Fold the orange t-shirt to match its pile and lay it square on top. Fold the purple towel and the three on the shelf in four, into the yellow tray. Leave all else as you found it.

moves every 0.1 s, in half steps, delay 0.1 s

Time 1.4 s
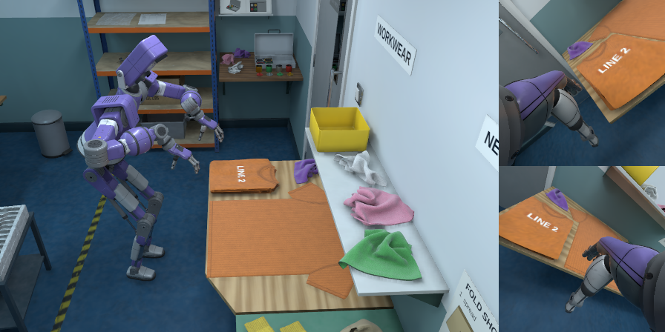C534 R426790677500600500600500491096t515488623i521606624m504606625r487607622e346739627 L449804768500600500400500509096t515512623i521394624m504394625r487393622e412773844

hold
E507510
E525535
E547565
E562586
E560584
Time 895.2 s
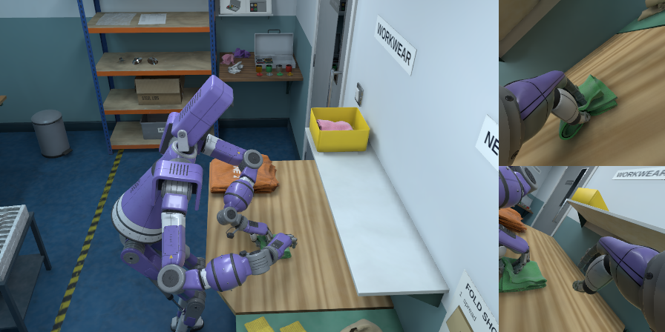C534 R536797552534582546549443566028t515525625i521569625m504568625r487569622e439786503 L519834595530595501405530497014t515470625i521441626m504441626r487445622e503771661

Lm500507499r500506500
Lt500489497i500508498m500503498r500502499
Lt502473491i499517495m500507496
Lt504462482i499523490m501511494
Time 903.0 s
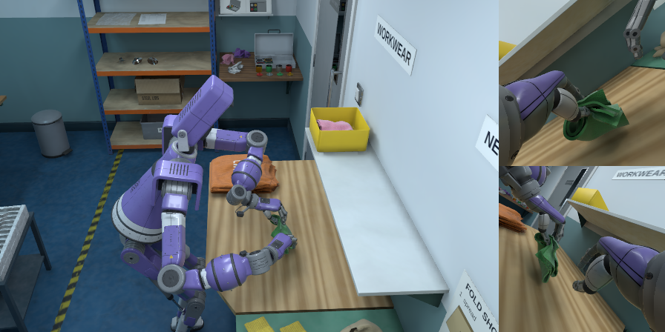C534 R536797552534582546549443566028t515525625i521569625m504568625r487569622e439786503 L535801594547588498412548504001t519462624i522444627m509448626r488453622e509750666

Lr501492500
Lr500492499
Lr500492499
Lr500491499
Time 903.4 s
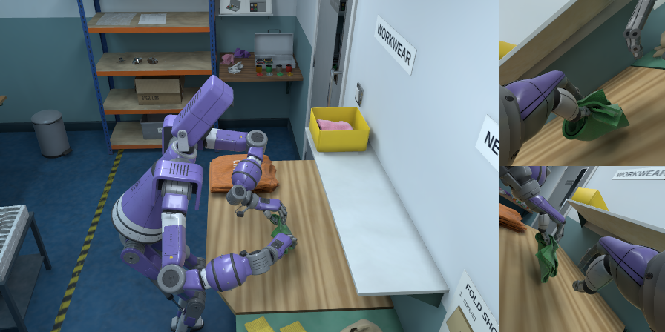C534 R536797552534582546549443566028t515525625i521569625m504568625r487569622e439786503 L535801594547588498412548504001t519462624i522444627m509448626r489444622e509750666

Lr500489500
Lr499488501
Lr499488501
hold
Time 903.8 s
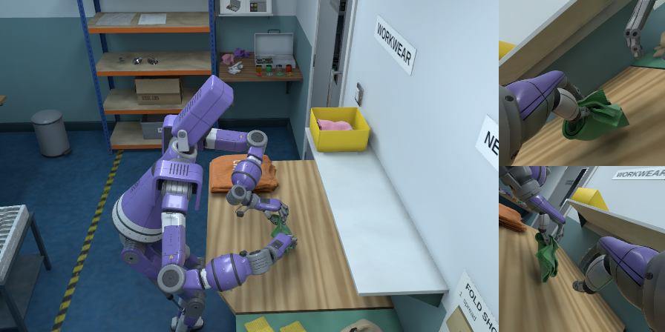C534 R536797552534582546549443566028t515525625i521569625m504568625r487569622e439786503 L535801594547588498412548504001t519462624i522444627m509448626r488430621e509750666

hold
L502490500
L506482500
L508476500500502500500
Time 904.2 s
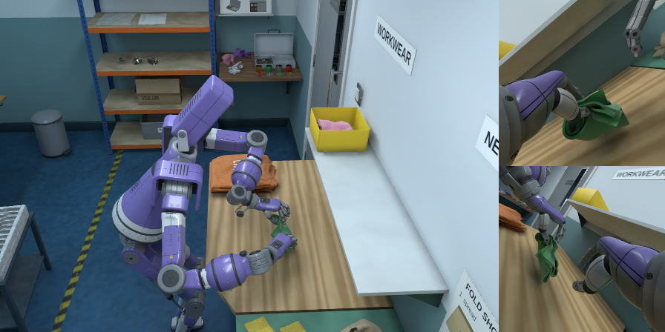C534 R536797552534582546549443566028t515525625i521569625m504568625r487569622e439786503 L535800594547588498412548504001t519462625i522444627m509448626r488422622e509750667

L508474502
L506470502500502498500
L508468502500502498500e502476506
L508468502500502498500e502474508
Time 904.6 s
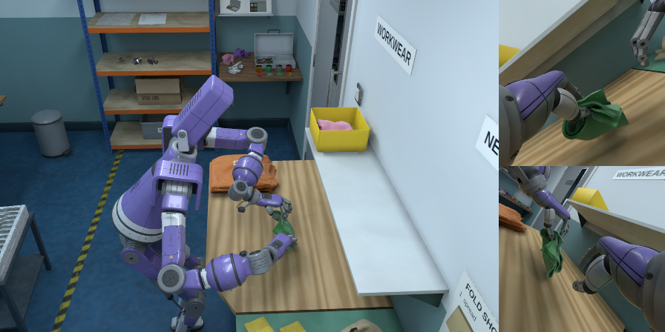C534 R536797552534582546549443566028t515525625i521569625m504568625r487569622e439786503 L536795595548588498412548505001t519462625i522444627m509448626r488422622e509747668

L510466505e501474514
L510462505500502498500
L510460505
L510458505500504498500
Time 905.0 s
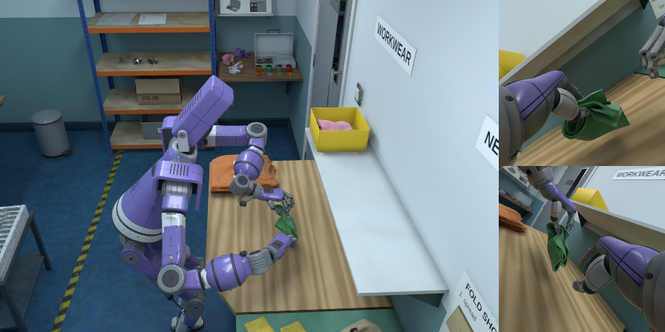C534 R536797552534582546549443566028t515525625i521569625m504568625r487569622e439786503 L538789595548587497413548506001t519462625i522444627m509448626r488422622e509741671

L510458507
L508458508500502498500e497470520
L508454508500502498500e495466516
L510452509500504498500
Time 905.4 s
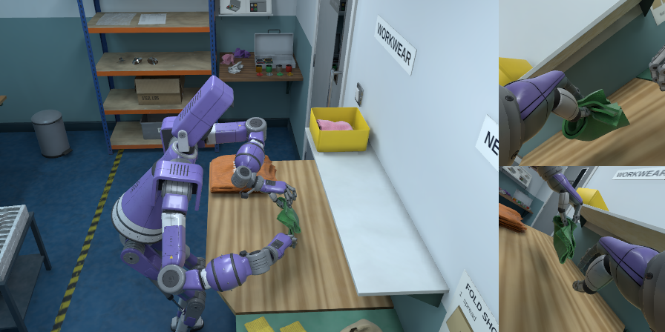C534 R536797552534582546549443566028t515525625i521569625m504568625r487569622e439786503 L540779597549587496413549508001t519462625i522444627m509448626r488422622e509736674

L510452509
L507452512500502498500
L507446512498502498500
L507448514498502498500e491470526
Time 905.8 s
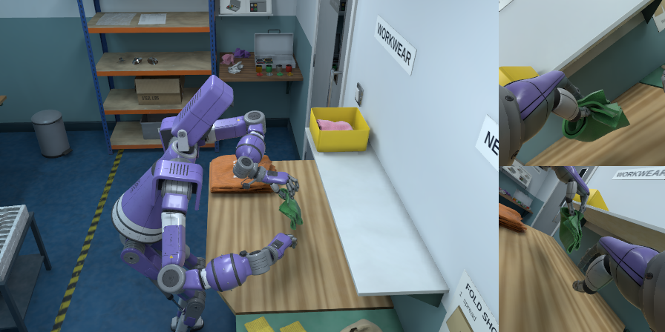C534 R536797552534582546549443566028t515525625i521569625m504568625r487569622e439786503 L542769599550586495414550510001t519462625i522444627m509448626r488422622e508731678

L507446516e489464521
L507444520500502498500
L505444522
L505446526500500498500
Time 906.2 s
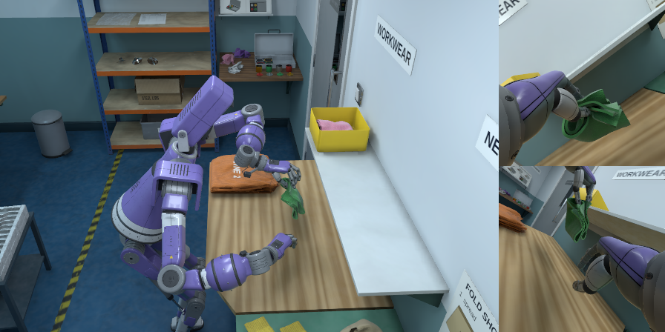C534 R536797552534582546549443566028t515525625i521569625m504568625r487569622e439786503 L544758602551586494415551511001t519462625i522444627m509448626r488422622e505724683

L505442528500500498500
L507440528500502498500e480472533
L506442530500502498500e478472537
L506442530e478474533
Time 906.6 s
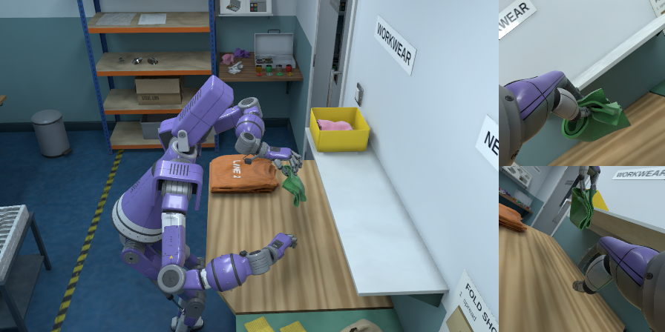C534 R536797552534582546549443566028t515525625i521569625m504568625r487569622e439786503 L545746608552585494415552511001t519462625i522444627m509448626r488422622e502719690

L504442530500502498500e478478529
L506438530e476476531
L506438530498500496500e477476527
L506440530498498496500
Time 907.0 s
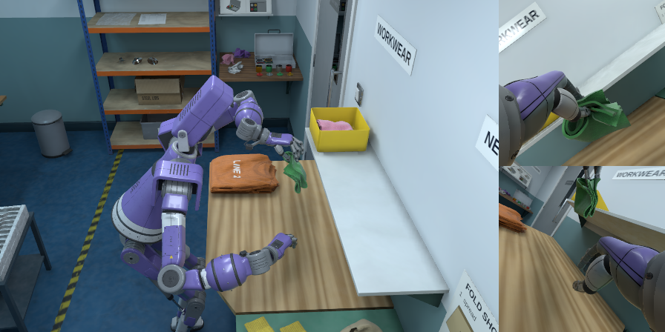C534 R536797552534582546549443566028t515525625i521569625m504568625r487569622e439786503 L546733614552585493416553512001t519462625i521444627m509448626r488422622e497714696

L505444528500498494500
L503464518
L502486508
hold
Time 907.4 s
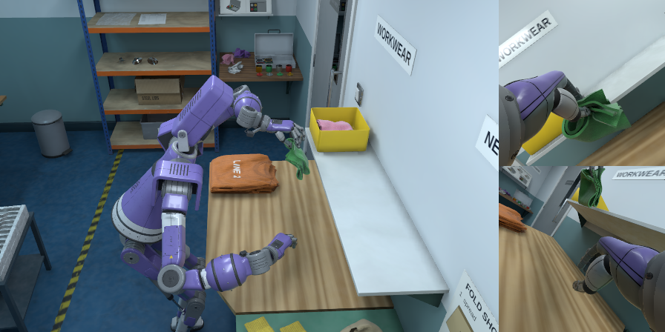C534 R536797552534582546549443566028t515525625i521569625m504568625r487569622e439786503 L547723619555583493418556511001t519462625i521444627m509448626r488422622e494711700

hold
hold
L501474512498500498500
L505448526498498496500
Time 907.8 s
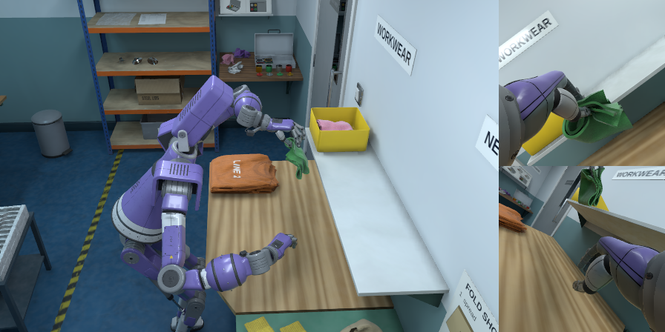C534 R536797552534582546549443566028t515525625i521569625m504568625r487569622e439786503 L547722620555583493418556511001t519462625i521444627m509448626r488422622e494711700

L504436534
L504438532500498496500e477478517
L504440532500498494500e477480517
L506442532498498494500e479484515
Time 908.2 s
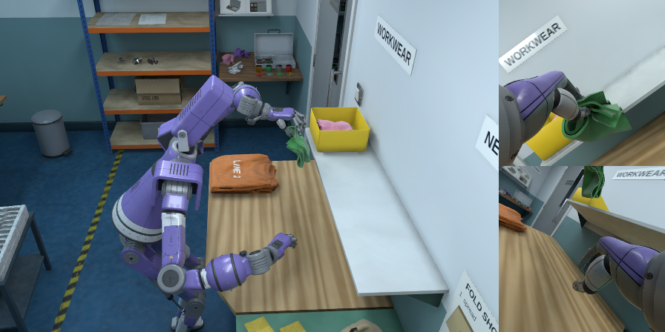C534 R536797552534582546549443566028t515525625i521569625m504568625r487569622e439786503 L548711626557582493419557510001t519462625i522444627m509448626r488422622e490707704

L506442534498498494500
L508444534500498494500
L508444534500498494500
L510450535500498496500
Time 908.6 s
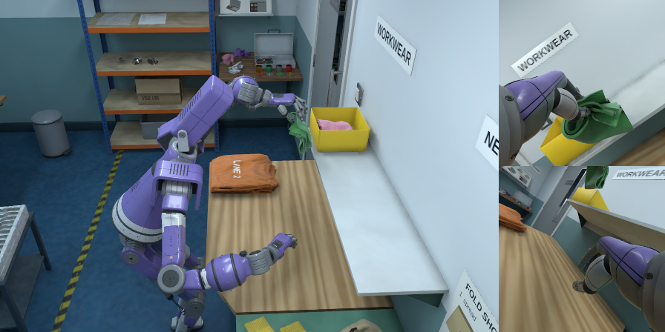C534 R536797552534582546549443566028t515525625i521569625m504568625r487569622e439786503 L550699633560579494421561509001t519462625i522444627m509448626r488422622e486705707

L510454535498496496500
L512454535498496494500
L516456535500496494500
L522456537500494494500e490490503
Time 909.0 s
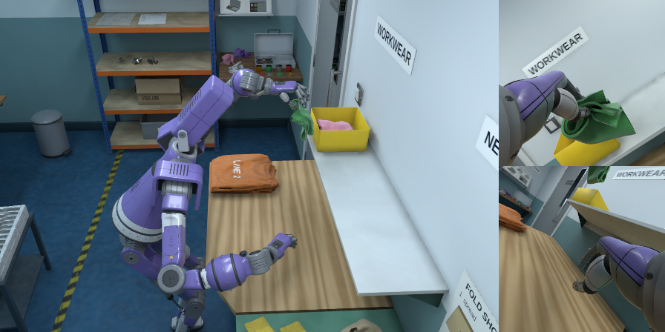C534 R536797552534582546549443566028t515525625i521569625m504568625r487569622e439786503 L552690639562578494422563507001t519462625i522444627m509448626r488422622e484703708

L528456537500494496500e490486499
L530458540500494496500
L532464538500494496500
L534466534
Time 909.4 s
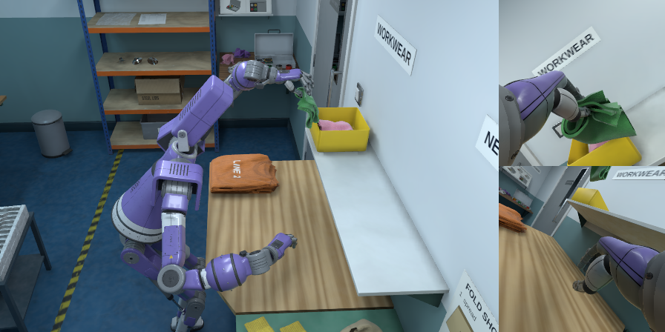C534 R536797552534582546549443566028t515525625i521569625m504568625r487569622e439786503 L558679648565576497424565504001t519462624i522444627m509447626r488422622e482701708

L537474530498496496500
L537482526498494494500
L537490520500494496500
L537496516500496496500
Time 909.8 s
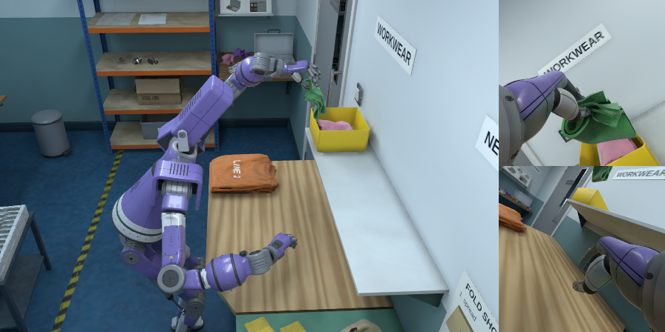C534 R536797552534582546549443566028t515525625i521569625m504568625r487569622e439786503 L565674654567575499425567501001t519462624i522444627m509447626r488422622e483701706

L537500512500496496500
L537500512
L538500510500496498500
L538500510
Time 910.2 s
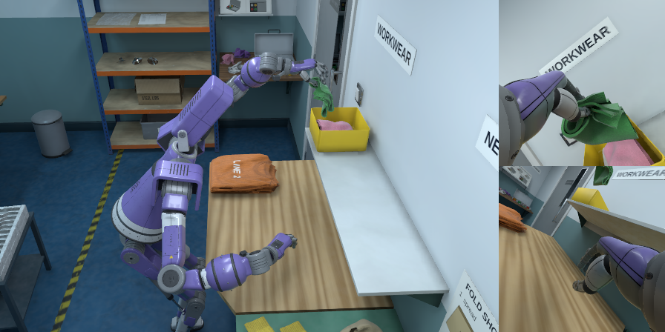C534 R536797552534582546549443566028t515525625i521569625m504568625r487569622e439786503 L573673657568573501427568500001t519462624i522444627m509447627r488422622e486701704

L538502508500498496500
L538502508500498496500e509498486
L536502506
L532500506500498498500
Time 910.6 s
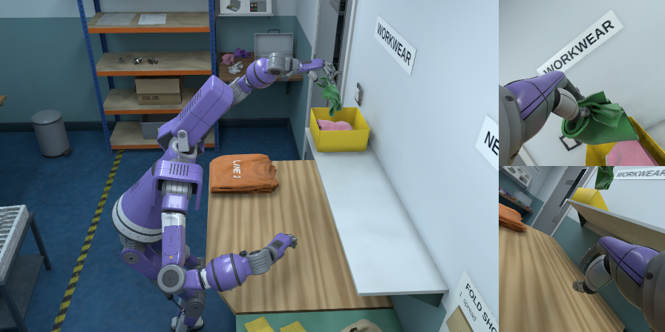C534 R536797552534582546549443566028t515525625i521569625m504568625r487569622e439786503 L580673659569573502427569499001t519462624i522444627m509447627r488422622e488702701

L532504504500498498500
L530504504500496498500
L528502501
L524502501500498496500
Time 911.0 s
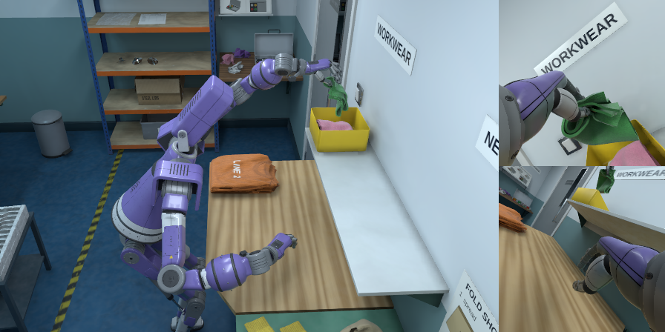C534 R536797552534582546549443566028t515525625i521569625m504568625r487569622e439786503 L588674660569572503428569497001t518462624i522444627m509447627r488422622e490702697

L516502501
hold
hold
L498500500500500500500
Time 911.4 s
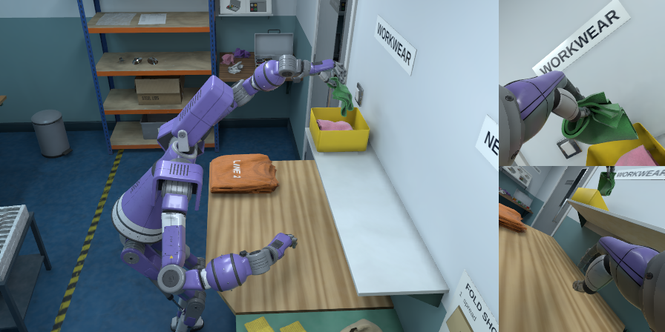C534 R536797552534582546549443566028t515525625i521569625m504568625r487569622e439786503 L591674660570571504429570497001t518462624i522444627m509447627r488422622e492702695

hold
hold
hold
hold
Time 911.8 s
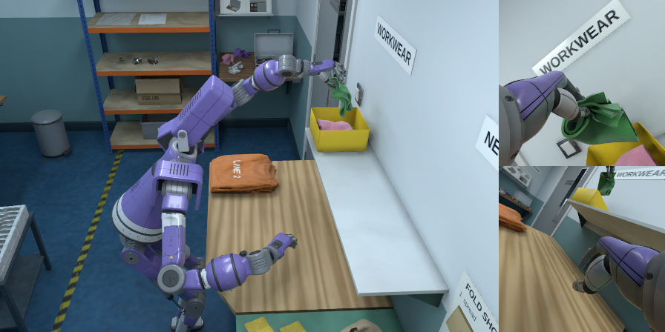C534 R536797552534582546549443566028t515525625i521569625m504568625r487569622e439786503 L591674660570571504429570497001t518462624i522444627m509447627r488422622e492702695

hold
hold
hold
L504500500
L508502500
